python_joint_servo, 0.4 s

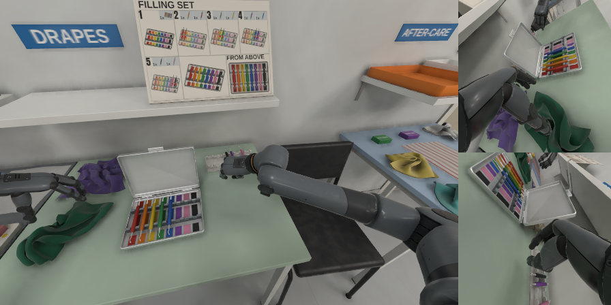R joints 36 59 -48 121 51 -41 -16, 583 -78 853, 49 3 -87, 24 96 17, 5, tips 16 31 123, 25 62 125, 6 44 75, -13 40 67. L joints -3 74 18 106 104 -81 -41, 478 429 911, -1 -1 -100, -58 82 0, 94, tips 17 9 123, 29 -102 125, 6 -102 125, -18 -102 121. Torso joints 554. Base. Head -8 38. Camera 135 -12 1322, 78 -11 -62, -14 -99 0
right.servo_j([0.633, 1.038, -0.830, 2.113, 0.892, -0.711, -0.284])
right.gripper.move(0.005)
right.move_thumb(0.016, 0.031, 0.123)
right.move_index(0.025, 0.062, 0.125)
right.move_middle(0.006, 0.044, 0.075)
right.move_ring(-0.013, 0.040, 0.067)
left.servo_j([-0.053, 1.294, 0.319, 1.858, 1.816, -1.419, -0.724])
left.gripper.move(0.094)
left.move_thumb(0.017, 0.009, 0.123)
left.move_index(0.029, -0.102, 0.125)
left.move_middle(0.006, -0.102, 0.125)
left.move_ring(-0.018, -0.102, 0.121)
torso.move(0.554)
base.move(0.000, 0.000, 0.000)
head.move(-0.140, 0.665)

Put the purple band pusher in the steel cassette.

right.servo_j([0.794, 0.980, -0.867, 1.803, 1.190, -0.654, -0.571])
right.move_thumb(0.017, 0.032, 0.123)
right.move_index(0.025, 0.061, 0.125)
left.move_thumb(0.017, 0.009, 0.124)
left.move_middle(0.006, -0.103, 0.125)
head.move(-0.139, 0.663)
